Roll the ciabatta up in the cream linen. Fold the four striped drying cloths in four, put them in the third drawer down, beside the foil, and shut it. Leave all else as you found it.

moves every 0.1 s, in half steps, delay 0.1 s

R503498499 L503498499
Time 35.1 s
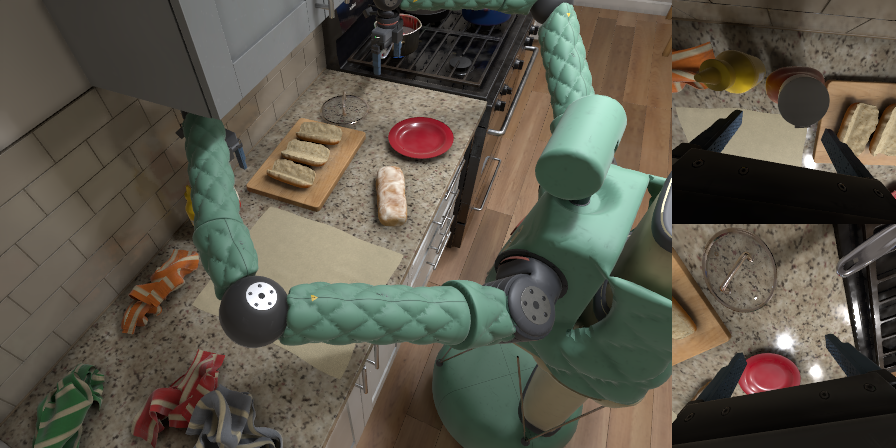C549 R521683574500600500559500581110e646649584 L408689456500600500558500581110e451652338

R506498496500504500500 L511496493
R509498490500510500500 L522496484
R517500487500516500500 L538496472
R525502481500524500500 L556496463
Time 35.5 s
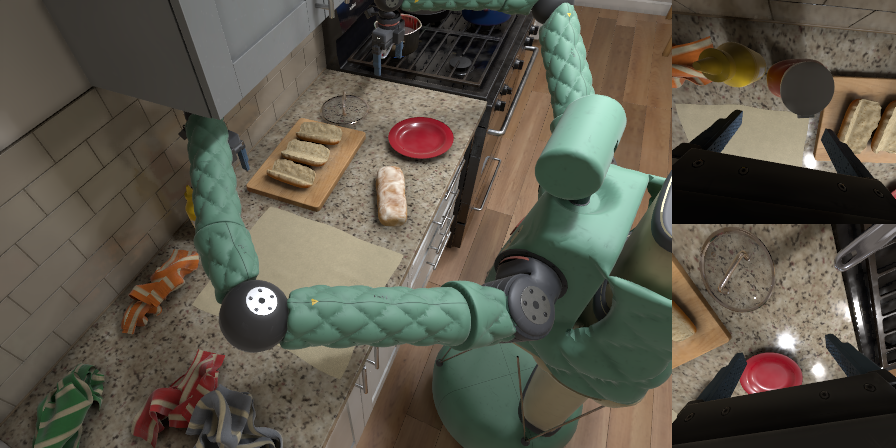C549 R524684572500600500566500575110e648649584 L414689452500600500558500581110e452653334

R528506478500530500500 L566496458e508504461
R528506478500532500500 L568496457e511502459
R528506478500534500500 L568494457e510504461
R528506479500534500500 L568496459e510508463
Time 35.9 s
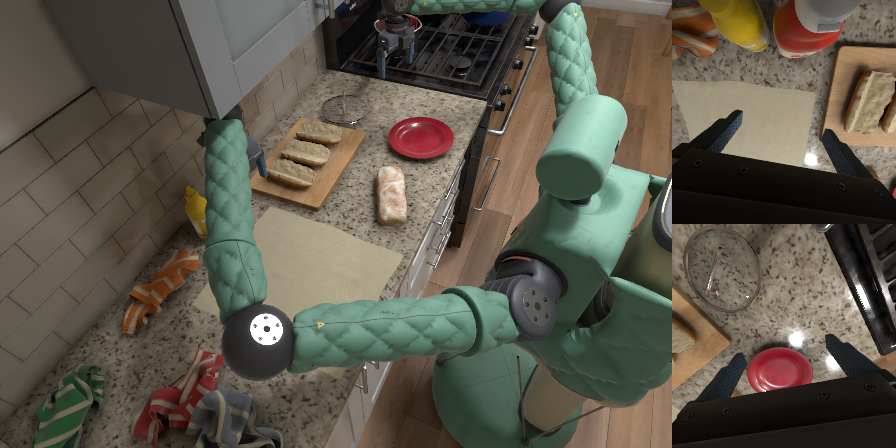C549 R530686567500600500583500556110e653649584 L429688443500600500558500581110e455653322

R527506481500532500500 L562492463e508508469
R527506481500532500500 L560492465e507508471
R528504479500534500500 L560492465e509504471
R525504481500534500500 L557490468e510502476
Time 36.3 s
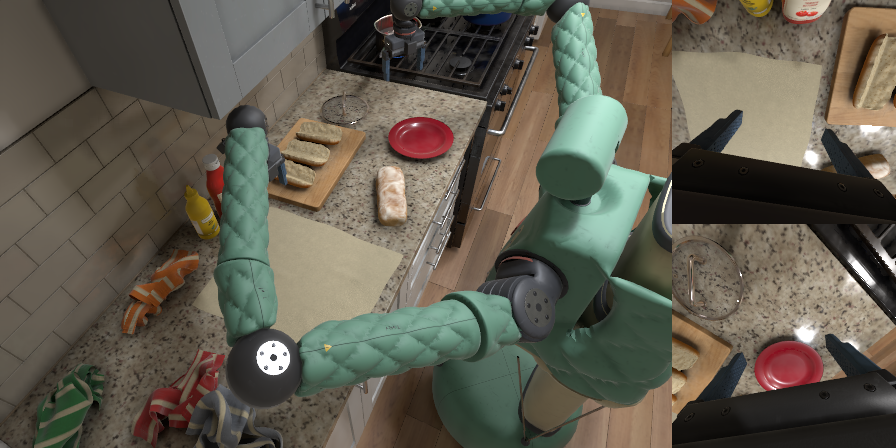C549 R535687563500600500594500534110e659649583 L442687435500600500558500581110e458654313

R524504483500532500500 L553488471
R524504483500532500500e509496497 L553482471
R522504484500534500500e509494497 L550468474
R522504484500534500500e507498498 L550448476
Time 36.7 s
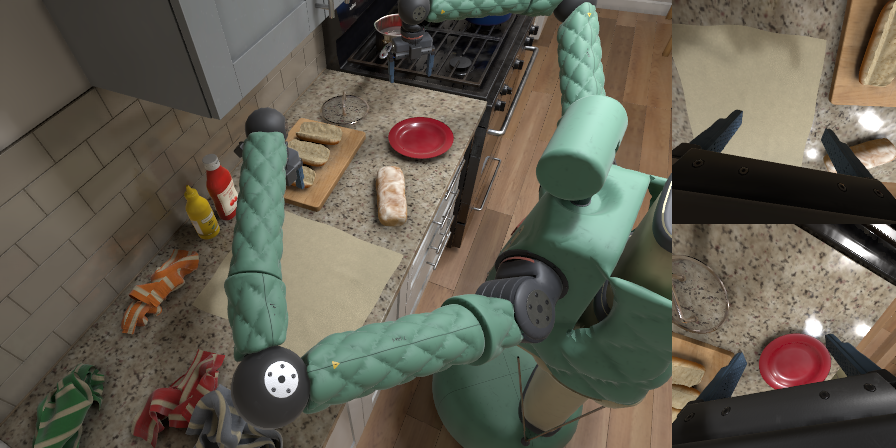C549 R539689560500600500599500513110e663649583 L451684430500600500558500581110e461654307

R521504486500532500500e507500498 L545432477
R519502487500530500500e504500499 L540424479
R516502488500526500500e500500500 L532430485
R513500492500520500500e500498500 L525446489
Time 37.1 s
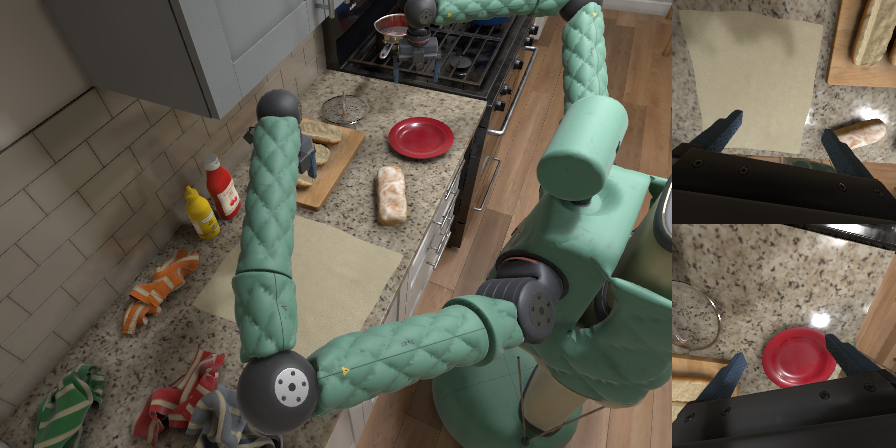C549 R543690557500600500599500490110e666649582 L460669426500600500558500581110e464649305

R508500496500510500500 L514470494
hold
L501496498
hold
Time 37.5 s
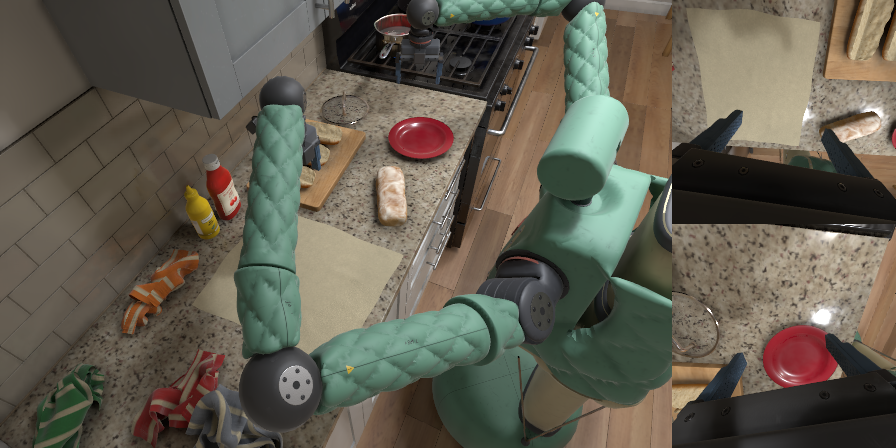C549 R544690557500600500599500485110e667649582 L461665425500600500558500581110e465648305

hold
hold
R503496497
R503494497 L505496497
R503494497
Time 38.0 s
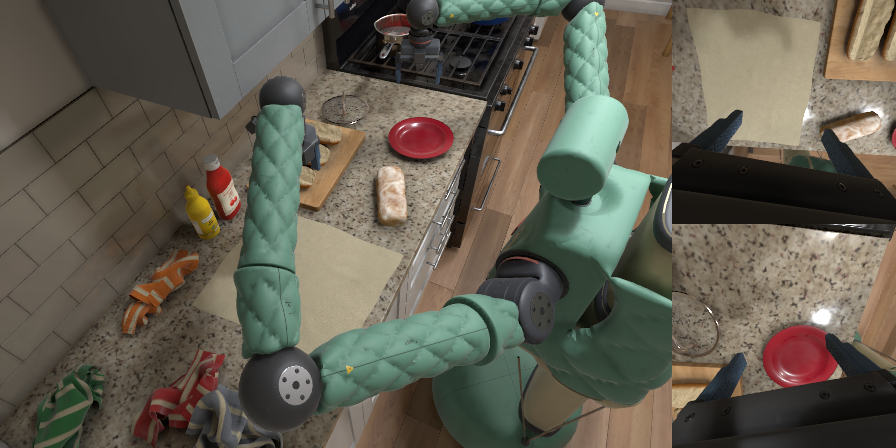C549 R544690557500600500599500485110e667649582 L461665425500600500558500581110e465648305

L503496497
hold
hold
hold
R503498499 B495505503
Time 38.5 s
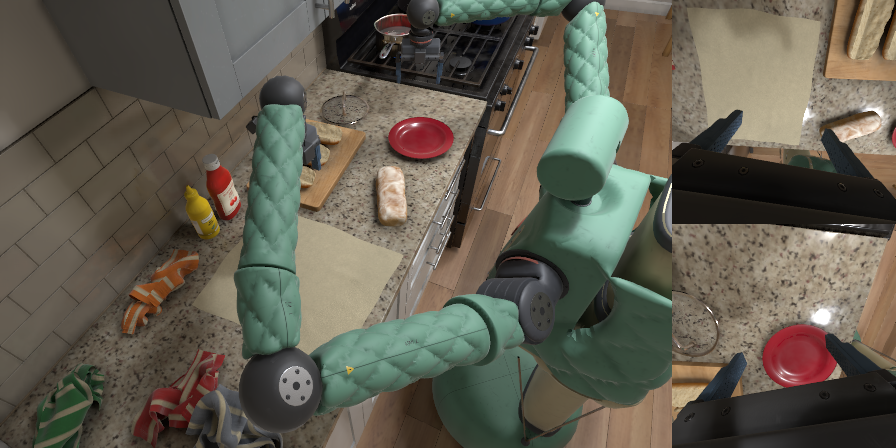C549 R544690557500600500599500485110e667649582 L462665425500600500558500581110e465648305

B485514508
R503494490500502500500 L503496490 B475524513
B467532518
B461537521
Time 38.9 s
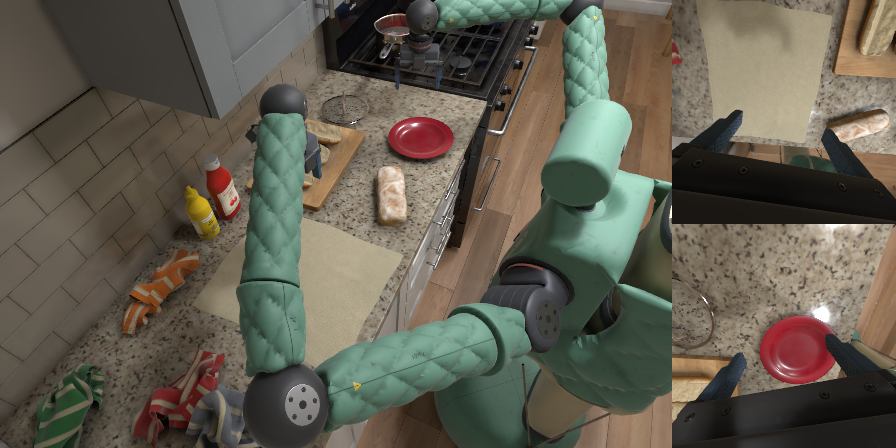C549 R542690544500600500599500487110e663648570 L463665410500600499556501583110e472648284

B457540523
B457540523
B459538523
B465534520
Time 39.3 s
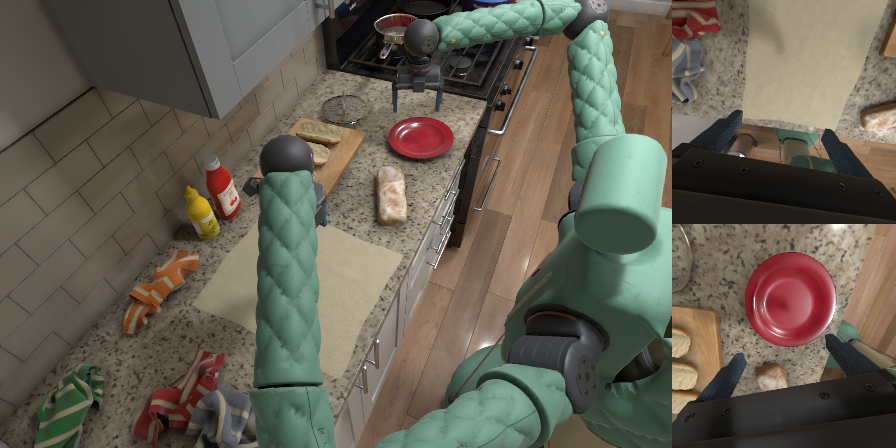C549 R537690513500600500600500494110e657649547 L468665373500600500550500587110e485648250

B473527516
B481518511
B491508506
hold
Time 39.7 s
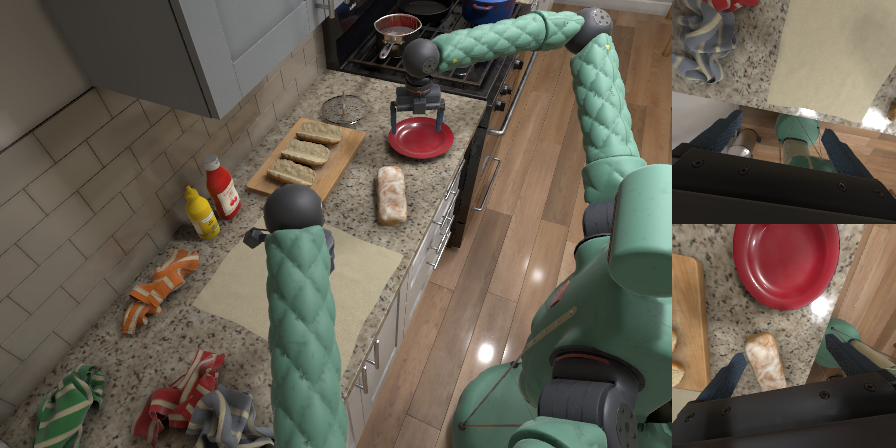C549 R535690494501600500600499498110e653649537 L472665352500600500547500589110e492647235

hold
hold
hold
hold
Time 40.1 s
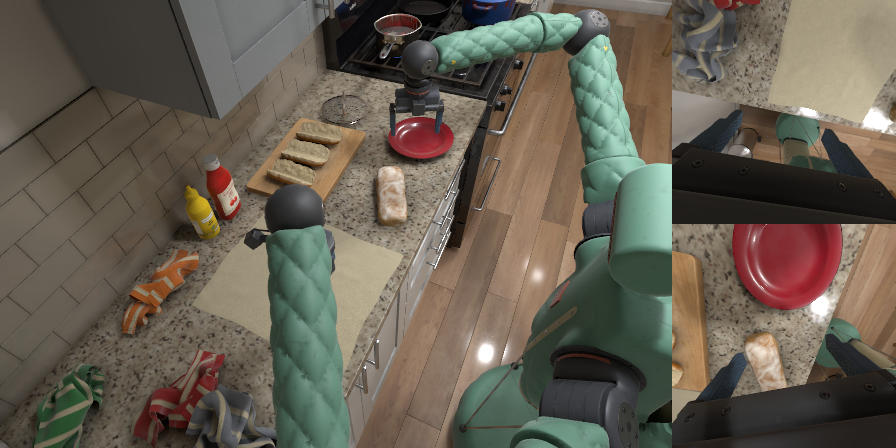C549 R535690495500600500600500499110e653649537 L472665353500600500546500589110e492648234

hold
hold
hold
hold
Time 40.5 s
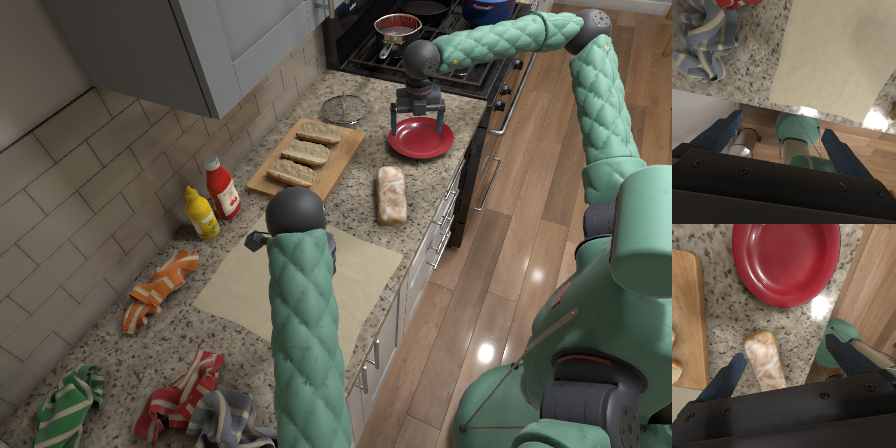C549 R535690495500600500600500499110e653649537 L472665353500600500546500589110e492648234

hold
B499493505
B498479515
B497465525
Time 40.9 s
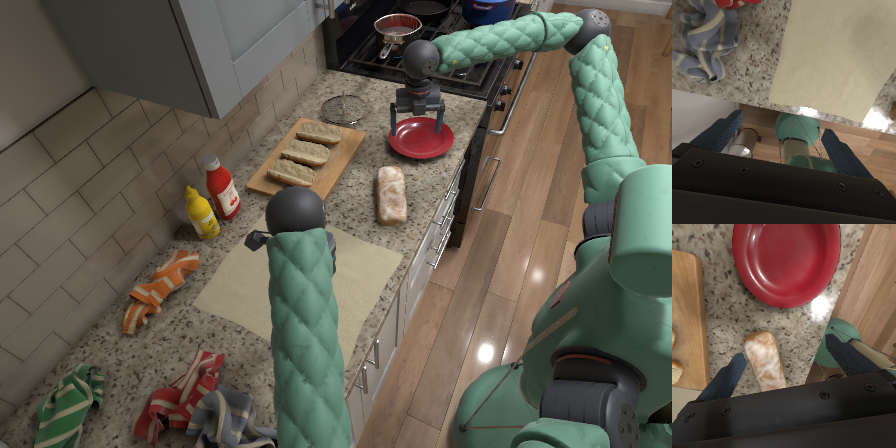C549 R534689495501600501600499501110e652649541 L473665351501600500544499590110e497648235

B496456530
B496451533
B496454532
B497465525
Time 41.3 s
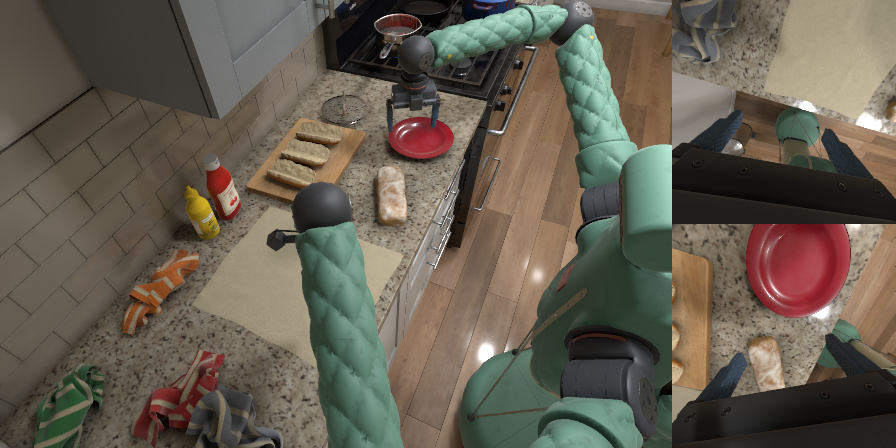C549 R533690503500600500600500509110e644649559 L485664355500600500537500593110e519647239

B498478515
hold
hold
hold
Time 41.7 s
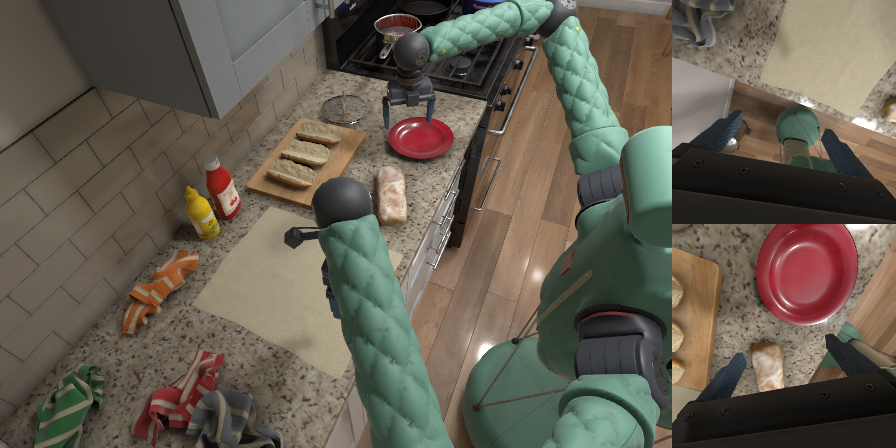C549 R531690505500600500599500513110e641648563 L488665355500600500533500594110e525648240

hold
hold
hold
hold
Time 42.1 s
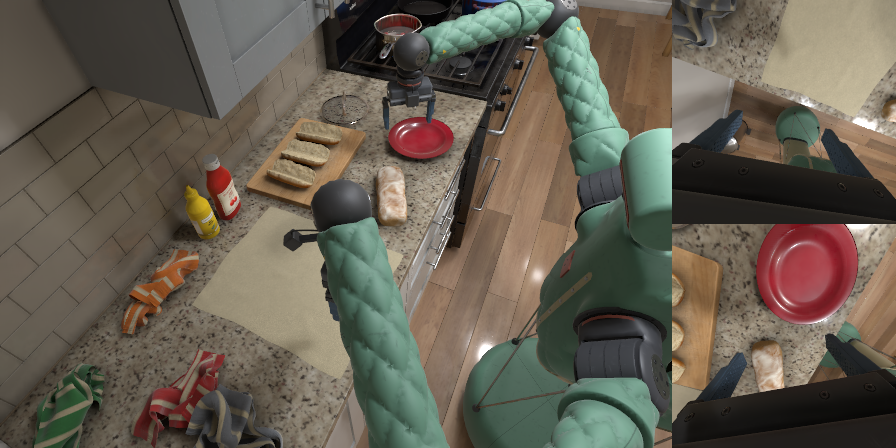C549 R531690505500600500599500513110e642649563 L488665355500600500533500594110e525648241

hold
R495498482500502500500
R490498465
R482502444500504500500
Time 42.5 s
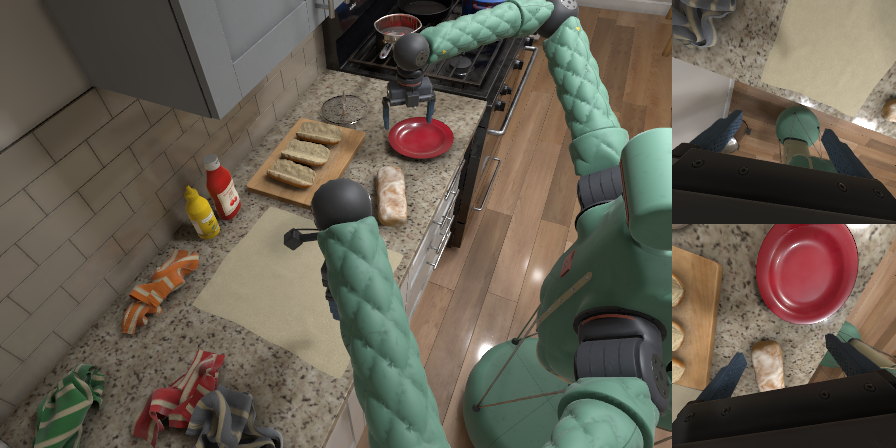C549 R530690502500600500599500512110e639648562 L488665355500600500533500594110e525648241

R478508430500508500500e445466474
R476514423500508500500e438462470
R477518428499508502500e440470472
R478524430499508502500
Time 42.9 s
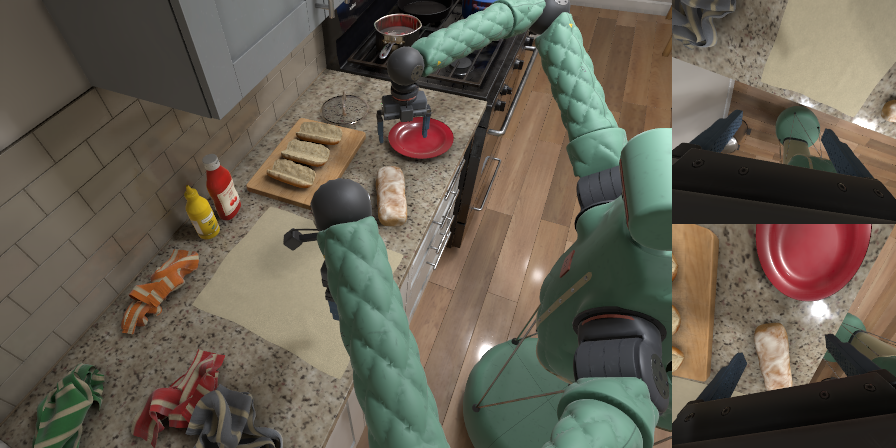C549 R525693488501600500600499507110e628640557 L488665355500600500533500594110e525647241

R480530437500508500500
R484532446500508500500
R484536453499508502500e450490478
R488538460499508502500
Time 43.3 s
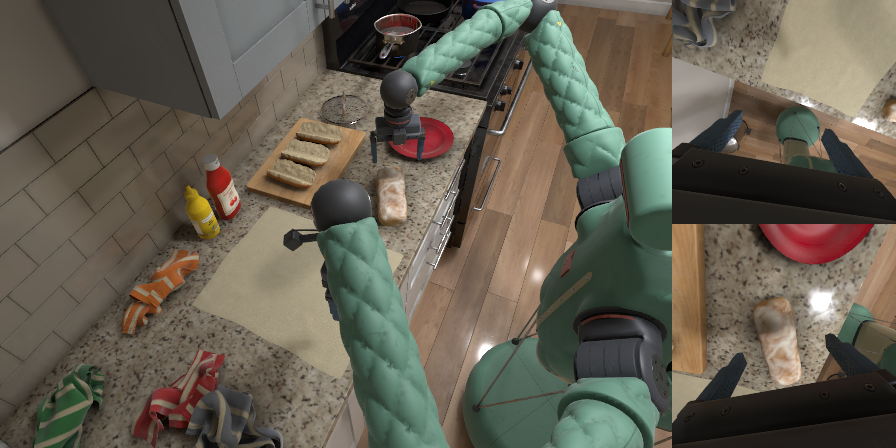C549 R520700475501600501600499500110e618637552 L488665355500600500533500594110e525648241

R492542466500508500500
R493554470
R495564477499504502500e458514493
R497566489e467518498
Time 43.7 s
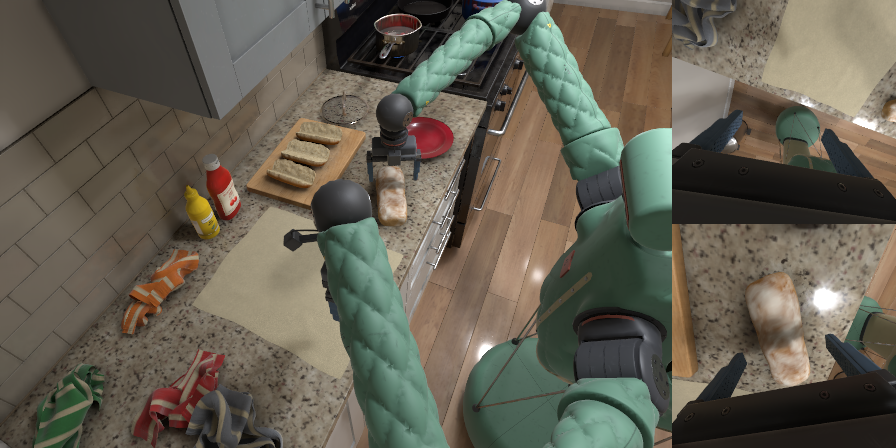C549 R517711467501600501600500496110e610638550 L488665355500600500533500594110e525647241

R501562498e474522502
R504548501e480522504
R504528501e483516501
R504514501e487510500
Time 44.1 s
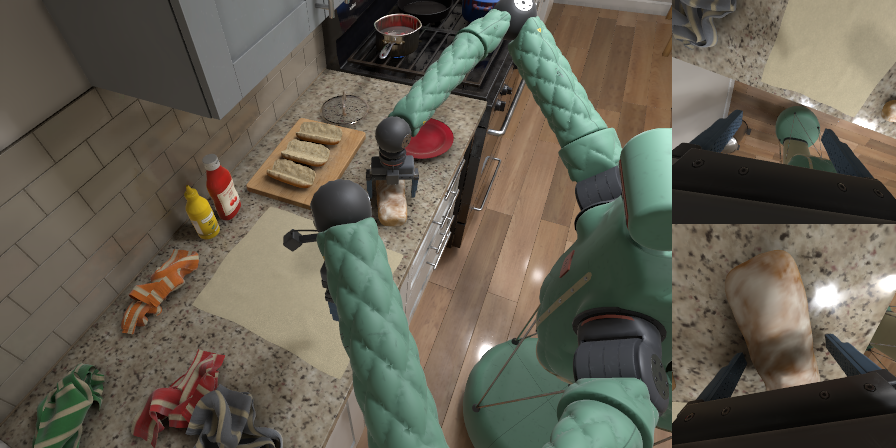C549 R517724466500600501600500495110e607641550 L488665355500600500533500594110e525648241

hold
R502498501
hold
hold
hold
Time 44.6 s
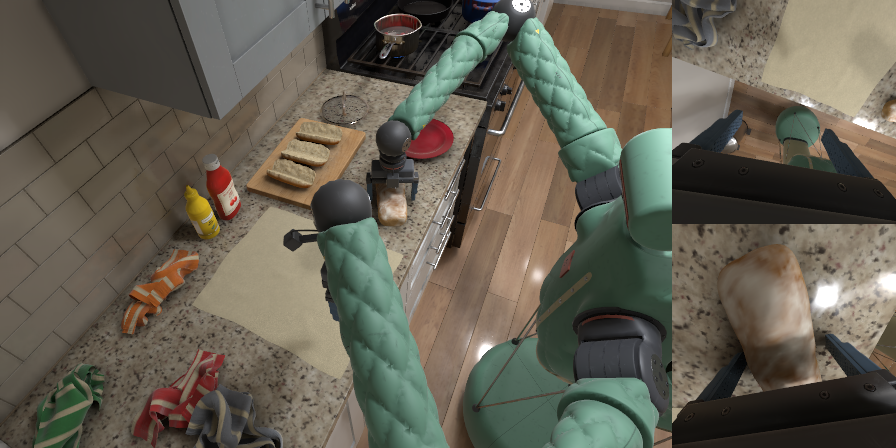C549 R517725466500600500600500495110e607641550 L488665355500600500533500594110e525648241

R503498503
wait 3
R501498503500500500497
hold
hold
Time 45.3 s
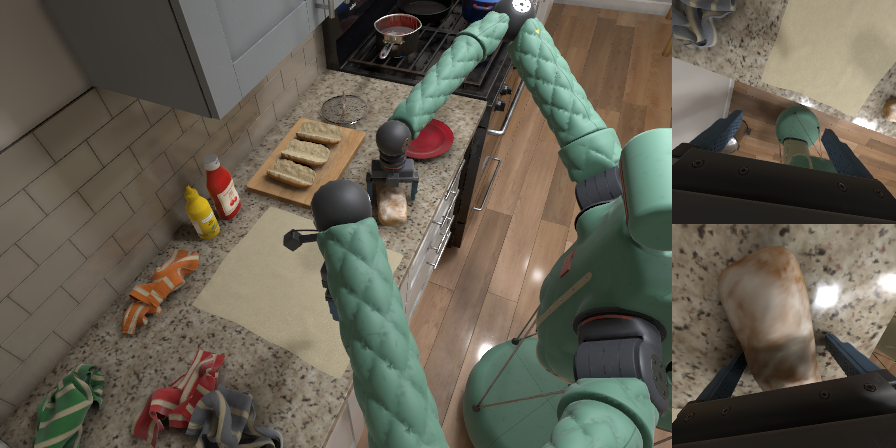C549 R517725467500600501600500495108e607641551 L488665355500600500533500594110e525648241

R504498501500500500497
hold
R502496501500500500497
hold
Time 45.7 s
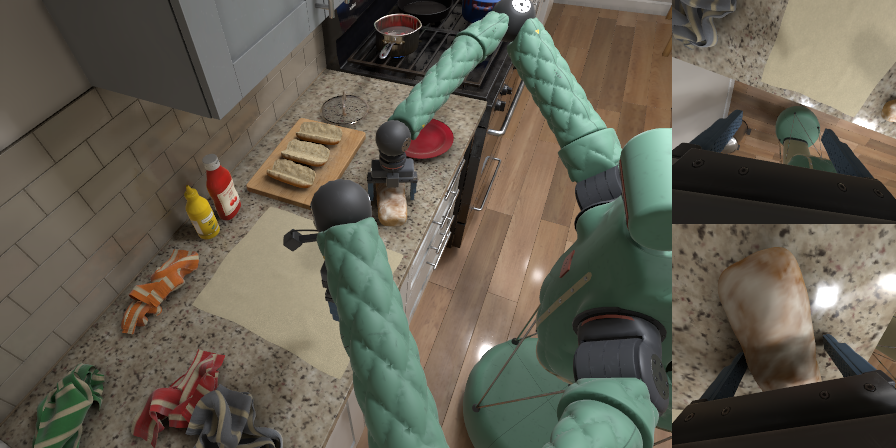C549 R517725467500600501600500495101e607641551 L488665355500600500533500594110e525648241

R502498501500500500497
hold
R502498501498500499497
hold
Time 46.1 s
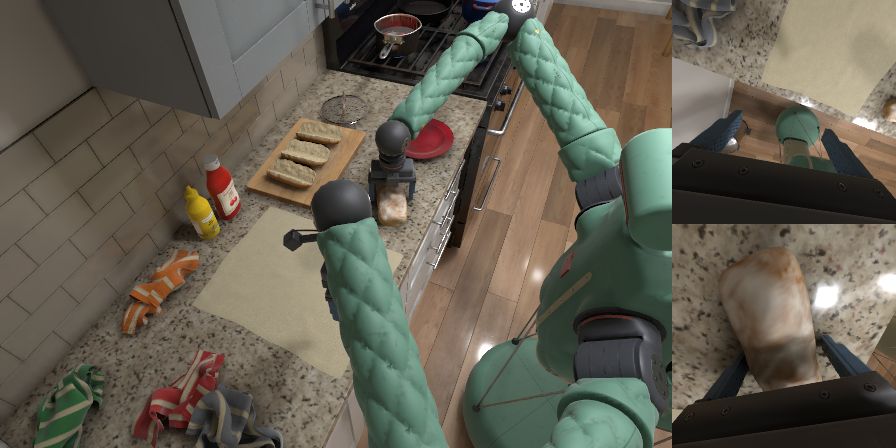C549 R517725467500600501600500495095e607641551 L488665355500600500533500594110e525648241

R504498501499500502497
hold
R502496501500500500497
hold
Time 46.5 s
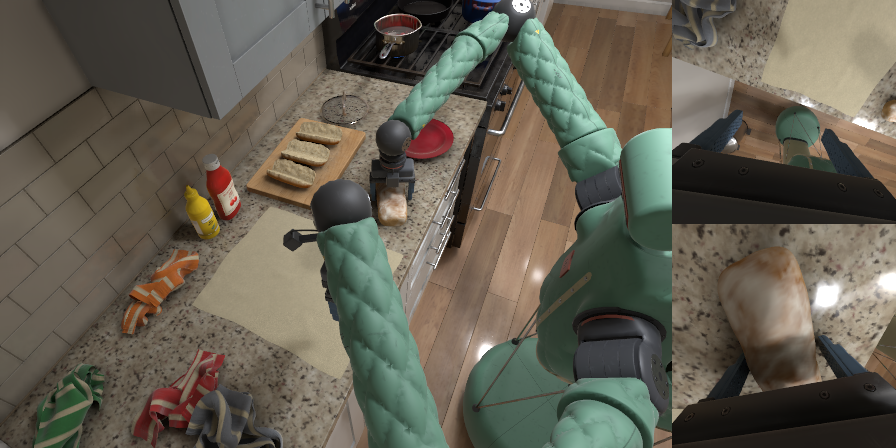C549 R517725467500600500600500495089e607642551 L488665355500600500533500594110e525648241

R502498501500500500497
hold
R504498501500500500497
hold
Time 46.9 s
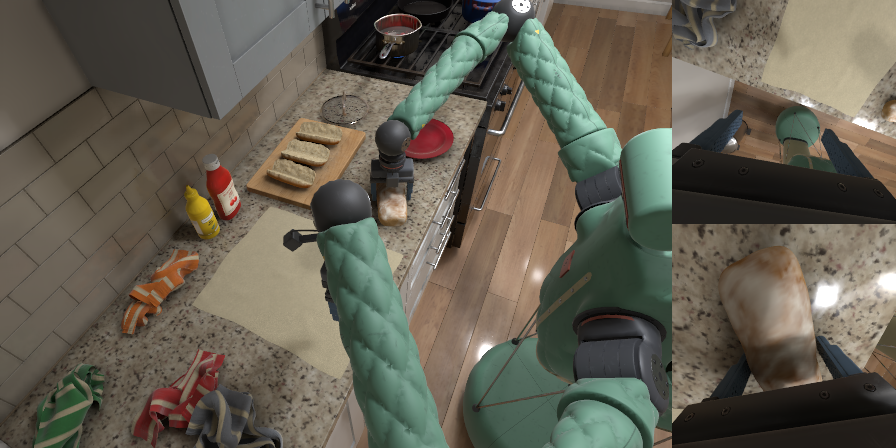C549 R517725466500600500600500495083e607642551 L488665355500600500533500594110e525648241

R504498501500500500497
hold
hold
hold
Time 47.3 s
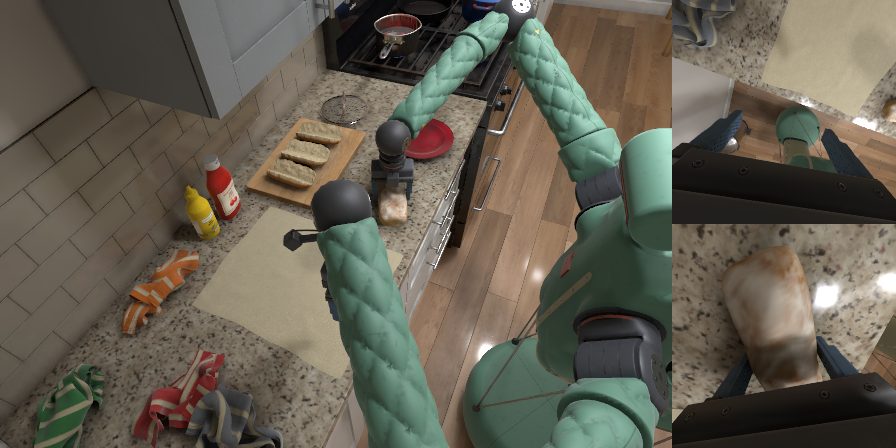C549 R517725467500600500600500495080e607642551 L488665355500600500533500594110e525648241

R502498501500500500497
R502498501500500500496
R502498501500500500508
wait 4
R502482501
R500464500
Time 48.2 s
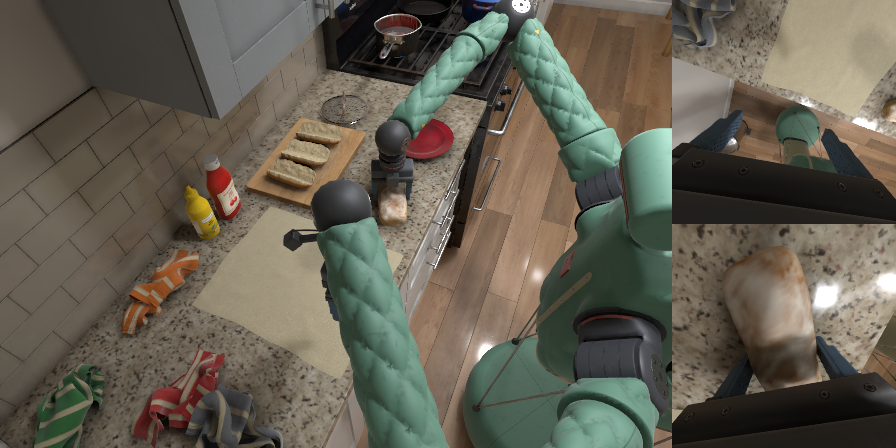C549 R517724467501600500600499495080e607641551 L488665355500600500533500594110e525648241

R497448497499502502500e501482490
R496442492499504502500
R490454486499506502500
R481472481500508500500
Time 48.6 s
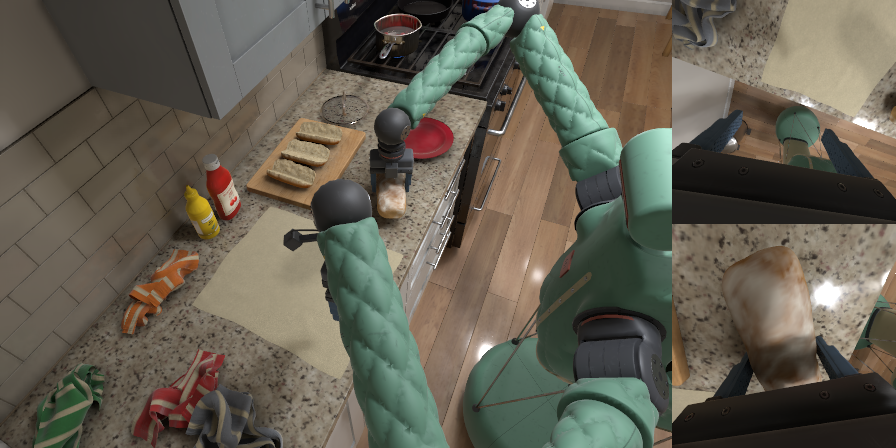C549 R515713465499600500600501492080e608637548 L488665355500600500533500594110e525648241

R467482473500508500500
R455484464500510500500e443482461
R447486456500510500500e434482451
R442488450499510502500e429486448
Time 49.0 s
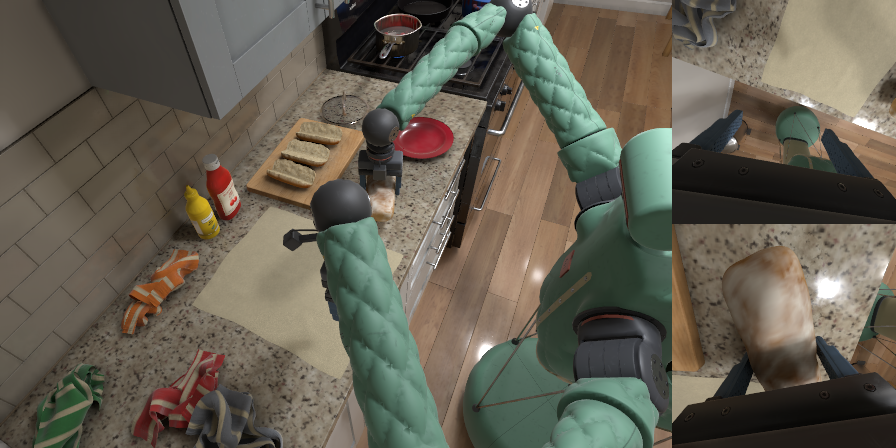C549 R504711456500600500599500484080e598632541 L488665355500600500533500594110e525648241

R437490446499510502500e425490445
R433490447500510500500e422492441
R433492447500508500500e423498440
R435494448499508502500e427500439
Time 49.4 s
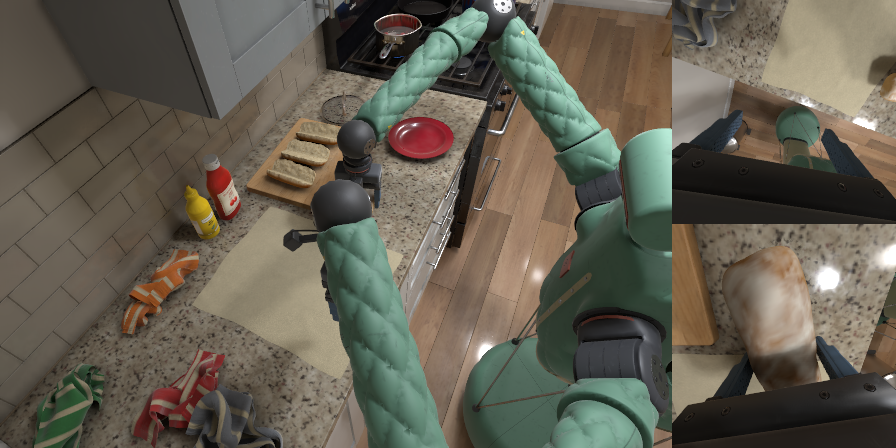C549 R490709445500600500598500478080e583629528 L488665355500600500533500594110e525647241

R439494449499510502500
R441494449499510502500
R440498451499510502500
R439498449499510502500e433510434
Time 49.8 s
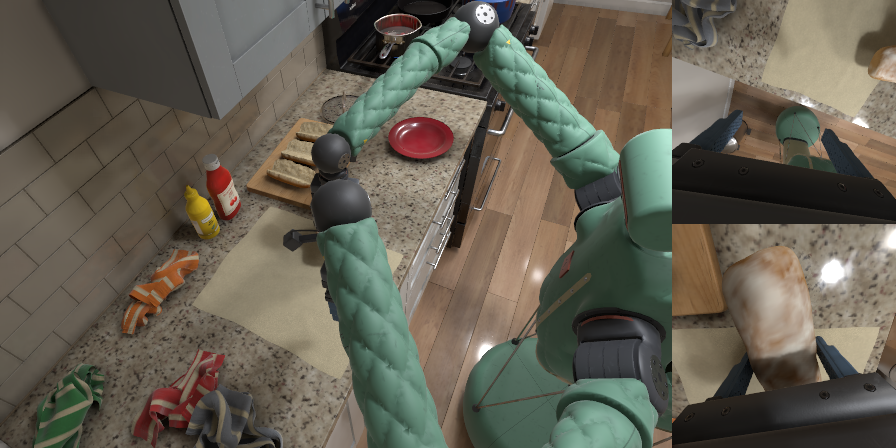C549 R474709433500600500595500469080e570630516 L488665355500600500533500594110e525647241

R437500448499510502500e434510431
R435502446499508502500e433518428
R437504446500508500500e435524429
R439506447500510500500
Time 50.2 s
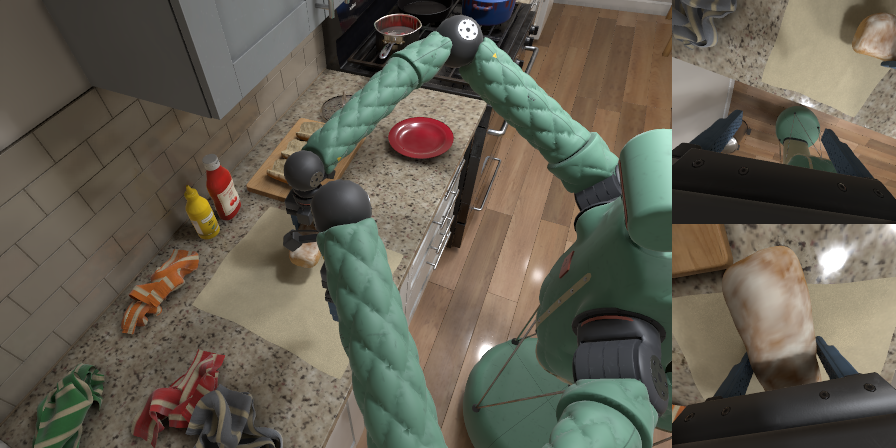C549 R461710422500600500593500464080e558631501 L488665355500600500533500594110e525647241

R444508451501510503500
R449508456501510503500
R455510463499510502500
R464514469499508502500
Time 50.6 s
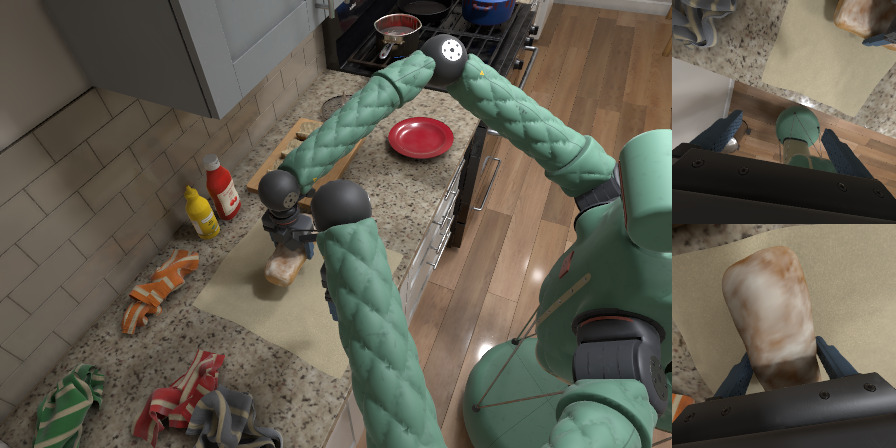C549 R449713412500600500590500457080e548635489 L488665355500600500533500594110e525647241

R475522479499506502500
R485530487500506500500e470528469
R494532494e476526478
R499528496e479526487
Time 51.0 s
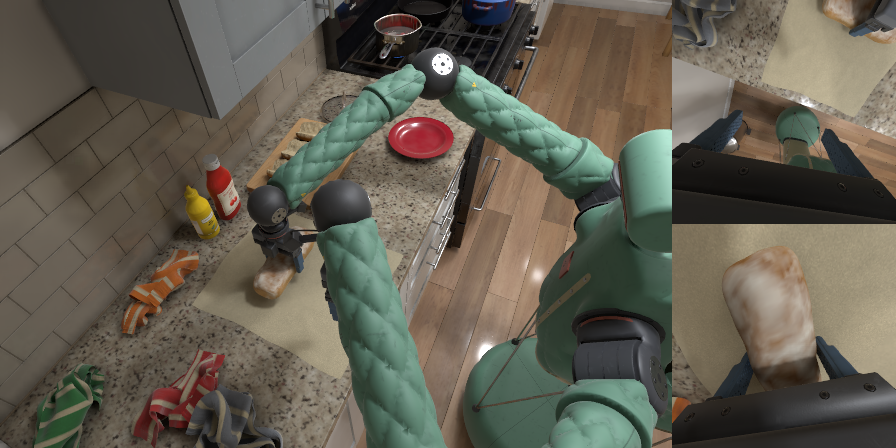C549 R445720408500600500588500453080e544638484 L488665355500600500533500594110e525647241

R503516499e482522490
hold
hold
hold
R502498501
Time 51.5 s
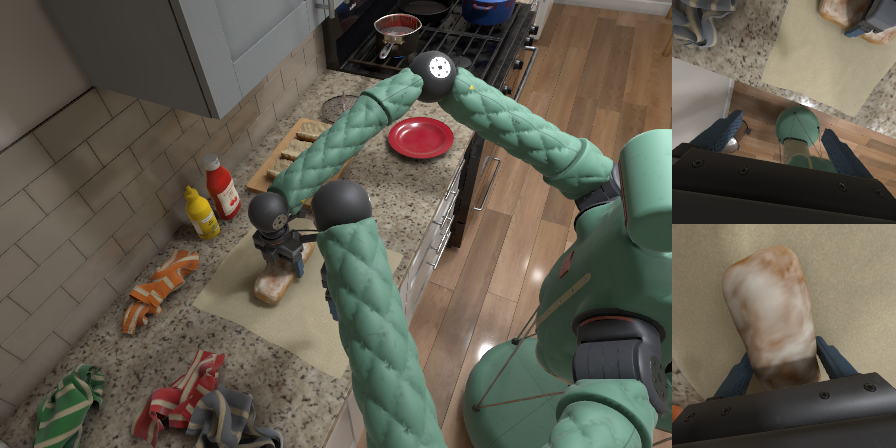C549 R445722408500600500588500453080e543639484 L488665355500600500533500594110e525647241

hold
R502502501
R503504503
R503504503
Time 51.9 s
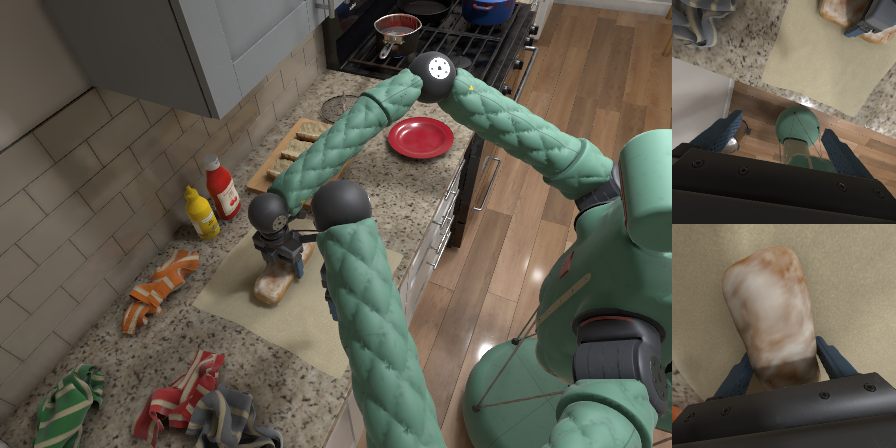C549 R444724408500600500588500453080e543640484 L488665355500600500533500594110e525647241

R504504501
R504504501
R502502501
hold
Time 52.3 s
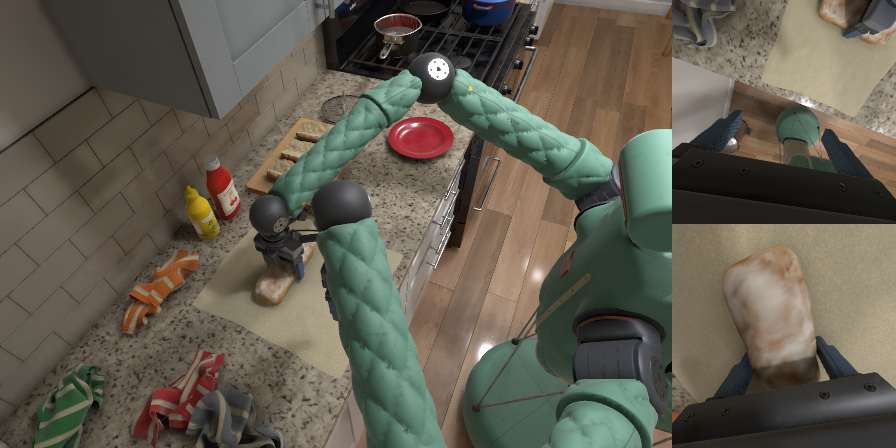C549 R444725408500600500588500453080e543641484 L488665355500600500533500594110e525647241

R504496501
hold
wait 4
R502498501498500499530
hold
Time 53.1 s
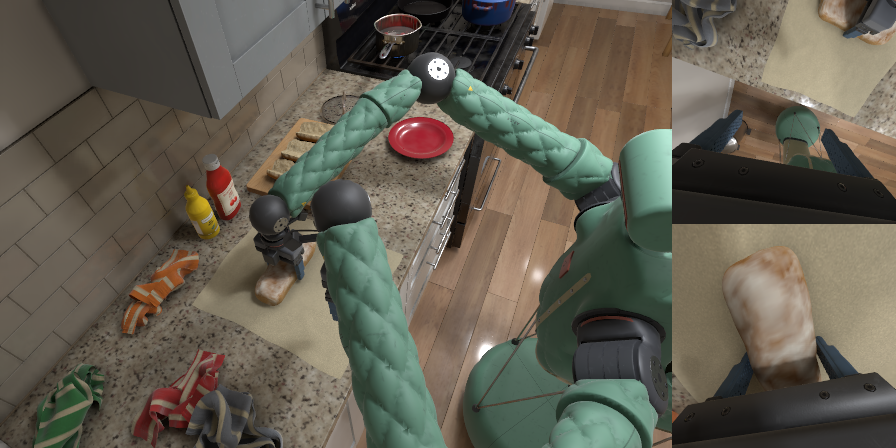C549 R445725408500600500588500453080e542641485 L488665355500600500533500594110e525647241

hold
hold
hold
hold
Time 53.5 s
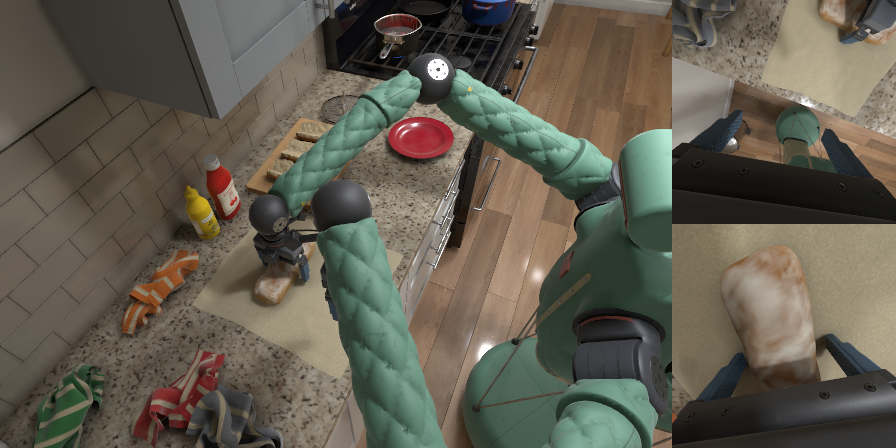C549 R444725408500600500588500453110e542641485 L488665355500600500533500594110e525647241

hold
hold
hold
hold
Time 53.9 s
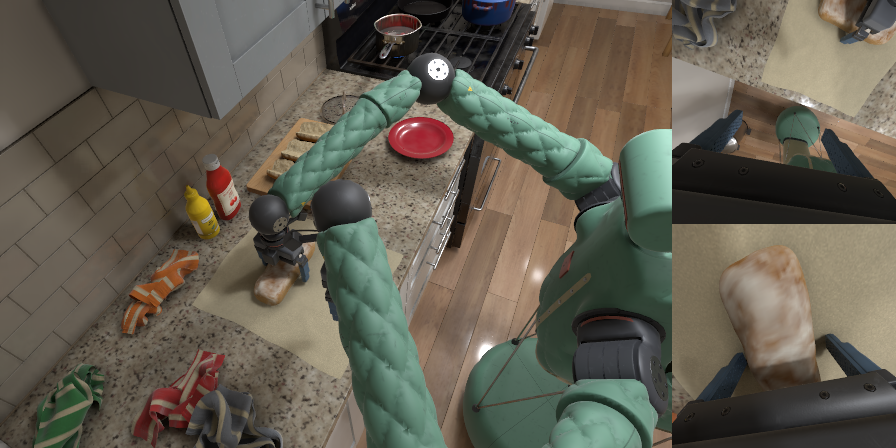C549 R444725408500600500588500453110e542641485 L488665355500600500533500594110e525647241

R504470501
R504444501
R503432503502500501500
R504440501
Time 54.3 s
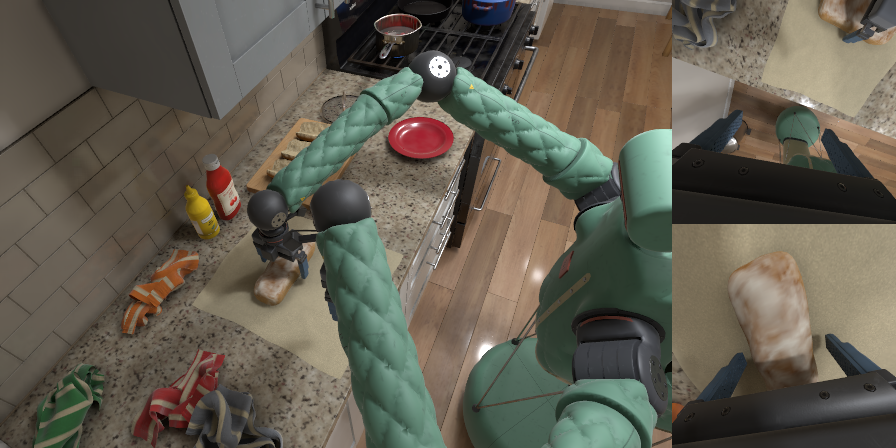C549 R445718408500600500588500453110e544638484 L488665355500600500533500594110e525647241

R502460501
hold
hold
hold
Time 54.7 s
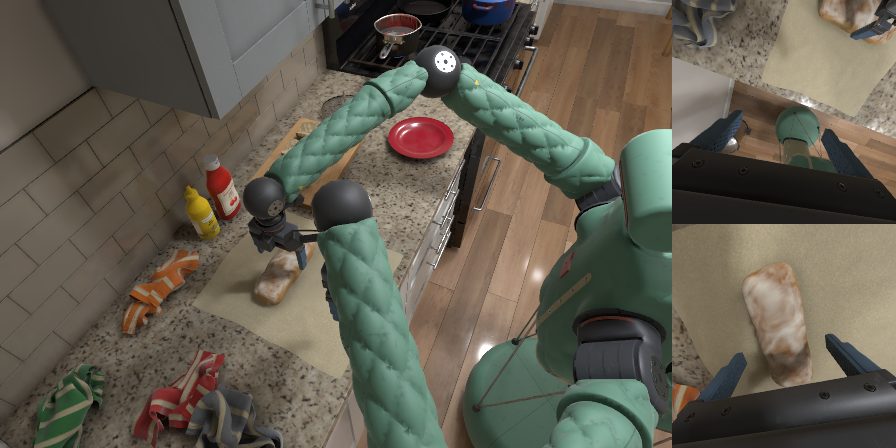C549 R444711408500600500588500453110e545636484 L488665355500600500533500594110e525647241

R501494509499494502460 L490500505500500500460
R501490517499486502460 L474506510500502500460
R497490528500478500460 L451514516500502500460
R492490537500472500465e491522510 L434520521499504502472
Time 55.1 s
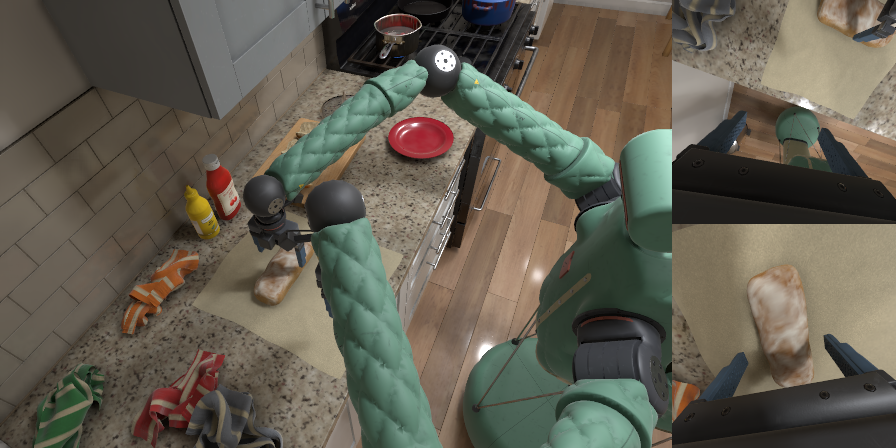C549 R444711410499600500591501460085e545637486 L484666356501600500534500594078e522648244

R488488543500468500500e491522514 L425526524499504502500e468506536
R490486543500466500500e491526516 L424526526500504500500e464504539
R493488542500464500500e489528515 L424524526500504500500e462506540
R493492542500464500500e489530515 L424528526499504502500e461510542
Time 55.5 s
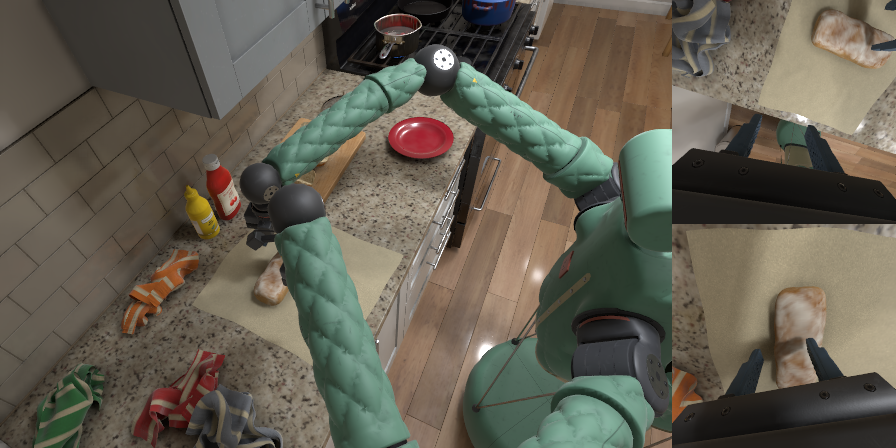C549 R441709419500600500599500483061e546640492 L467672361501600500537500593061e516648251

R489494541500466500500e487532513 L426530527501504503500e460512546
R489494541500466500500e486532510 L428530527501504503500e462512547
R489494541500466500500e489530509 L428530529499504502500e461512550
R489494541500466500500 L429530532499504502500e459512556
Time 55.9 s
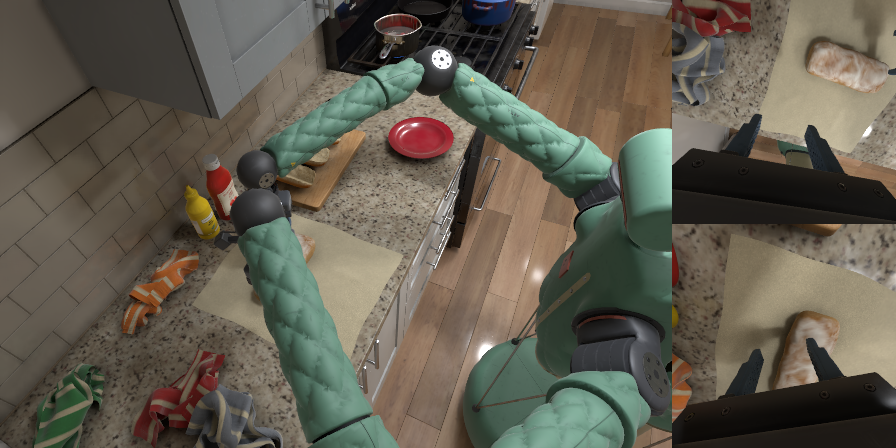C549 R439708428500600500599500510061e547643497 L450680367500600500540500592061e509649260

R490496539500464500500 L430532534499504502500e458514558
R490496539500464500500 L432530535501504503500e458514560
R487498540500466500500 L430532536e456518566
R487500542500466500500 L427530538500502500500e458516573
